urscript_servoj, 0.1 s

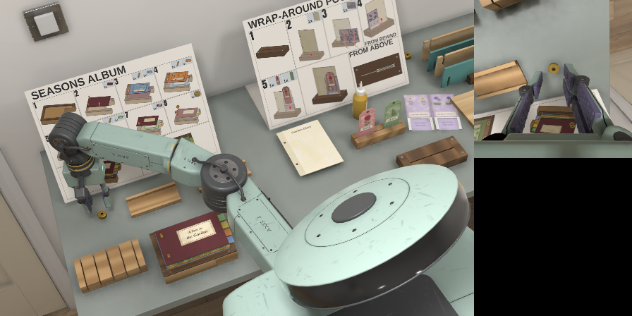R joints -2 95 -87 49 -88 96 -109, 836 302 60, -1 0 -100, 34 94 0, 34. Torso joints 617. Base. Camera -244 268 1337, 62 -19 -76, -39 -92 -9
servoj([-0.0338, 1.6627, -1.5248, 0.8483, -1.5296, 1.6707, -1.9104])
rq_move(182)
set_torso([0.617])
set_base([0.000, 0.000, 0.0000])

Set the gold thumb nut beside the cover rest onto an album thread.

servoj([-0.0281, 1.6487, -1.5302, 0.8599, -1.5355, 1.6548, -1.9061])
set_base([0.000, 0.000, -0.0002])
